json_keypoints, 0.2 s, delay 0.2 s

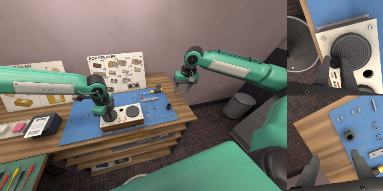R 480 -374 182, 0 -1 -100, 34 94 0, 59. L 481 53 120, -1 1 -100, 87 -49 -2, 19. Base. Camera 133 -28 575, 68 -23 -70, -32 -95 0
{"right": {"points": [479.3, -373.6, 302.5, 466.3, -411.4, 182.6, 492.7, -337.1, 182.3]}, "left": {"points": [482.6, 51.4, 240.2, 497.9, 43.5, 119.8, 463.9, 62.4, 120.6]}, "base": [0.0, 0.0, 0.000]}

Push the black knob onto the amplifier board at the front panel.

{"right": {"points": [478.5, -373.4, 303.0, 465.5, -411.0, 183.1, 491.9, -336.8, 182.9]}, "left": {"points": [481.0, 2.8, 236.7, 487.7, -1.8, 116.5, 470.9, 9.5, 116.9]}}
